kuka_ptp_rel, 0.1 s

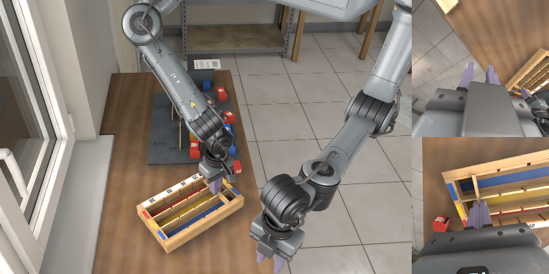R joints 54 14 -126 83 -41 -29 -99, 266 -83 46, 0 0 -100, 97 -24 0, 3. L joints 5 -2 1 91 -21 -97 20, 460 213 204, 0 0 -100, 0 -100 0, 30. Torso joints 623. Base. Camera 895 374 946, -59 -46 -66, -63 78 1

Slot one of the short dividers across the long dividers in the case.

R: PTP_REL {A1 -0.66, A2 -0.02, A3 0.41, A4 -0.84, A5 0.24, A6 -0.02, A7 -0.83}
R: GRIP(0.3)
L: PTP_REL {A1 0.01, A2 0.07, A3 -0.06, A4 -0.21, A5 0.02, A6 0.22, A7 0.05}
SET_torso({t1 1.3})
